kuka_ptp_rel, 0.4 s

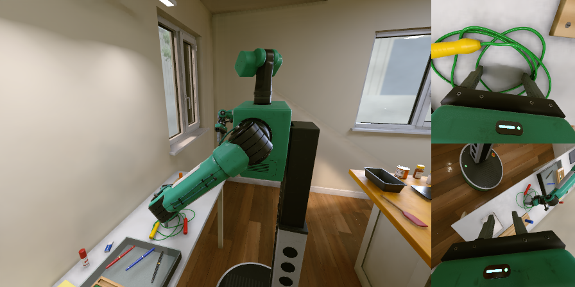R joints 109 102 -113 122 -64 81 -145, 355 -422 1204, -6 53 -85, 30 82 49, 40. L joints 50 11 -89 66 -126 68 57, 554 15 812, 1 0 -100, -8 -100 0, 90. Torso joints 863. Base. Camera 20 804 1606, 28 -91 -31, -96 -29 -1

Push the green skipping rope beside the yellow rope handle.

R: PTP_REL {A1 0.00, A2 -0.08, A3 -0.01, A4 0.03, A5 -0.01, A6 -0.05, A7 0.10}
L: PTP_REL {A1 -1.37, A2 1.92, A3 2.06, A4 1.93, A5 -1.45, A6 0.95, A7 11.01}
L: GRIP(109.7)
